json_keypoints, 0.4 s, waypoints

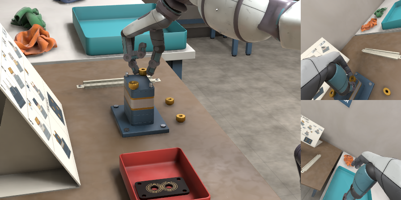R 545 -429 445, 0 0 -100, 100 0 0, 119, tips 21 -14 152, 30 130 154, 6 130 155. L 692 118 133, 0 2 -100, -92 39 1, 8, tips 22 -36 153, 24 -75 155, 9 -54 82. Camera 837 1342 585, -12 -91 -40, -99 13 1
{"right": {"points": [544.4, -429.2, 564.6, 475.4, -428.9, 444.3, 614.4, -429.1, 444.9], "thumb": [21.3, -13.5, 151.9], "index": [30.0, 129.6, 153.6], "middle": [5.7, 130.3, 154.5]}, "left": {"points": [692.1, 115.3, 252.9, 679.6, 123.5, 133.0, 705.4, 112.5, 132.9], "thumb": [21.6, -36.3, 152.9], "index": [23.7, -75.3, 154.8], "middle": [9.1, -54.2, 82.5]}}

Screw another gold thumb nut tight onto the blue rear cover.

{"right": {"points": [544.6, -429.2, 564.5, 475.4, -429.0, 444.2, 614.4, -429.2, 444.7]}, "left": {"points": [693.4, 115.2, 253.0, 688.2, 124.5, 133.1, 698.5, 107.3, 133.0], "thumb": [22.8, -52.2, 148.3], "index": [26.6, -59.8, 149.2], "middle": [9.1, -55.2, 79.0]}}
